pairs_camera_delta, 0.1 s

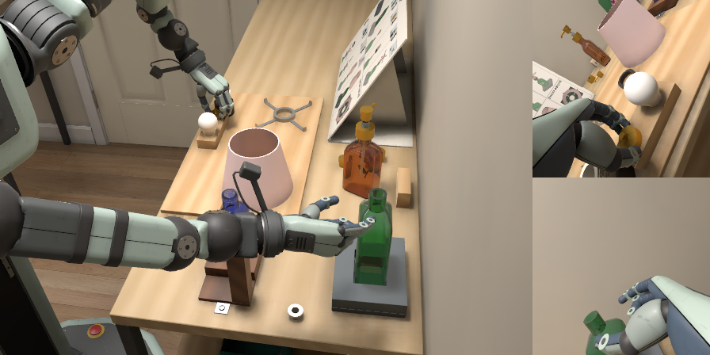R 124 48 803, 67 -34 66, 74 40 -54, 34, tips 12 7 104, 12 71 105, 5 37 62, -8 34 56. L -121 -155 1317, 6 77 63, -87 -27 41, 26, tips 13 -21 104, 20 -59 105, 5 -59 105, -9 -34 53. Base. Camera 1545, -5 -77 -64

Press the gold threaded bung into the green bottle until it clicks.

R: position x=+0 y=+0 z=+0 grip=+1 thumb thumb_x=+0 thumb_y=+0 thumb_z=+0 index index_x=+0 index_y=+1 index_z=+0 middle middle_x=+0 middle_y=+0 middle_z=+0 ring ring_x=+0 ring_y=+0 ring_z=+0 | L: position x=+0 y=+0 z=-1 grip=-16 thumb thumb_x=+1 thumb_y=-12 thumb_z=-3 index index_x=+0 index_y=+8 index_z=-2 middle middle_x=+0 middle_y=+8 middle_z=-2 ring ring_x=+0 ring_y=+0 ring_z=-2 | base forward=+0 left=+0 turn_left=+0.0
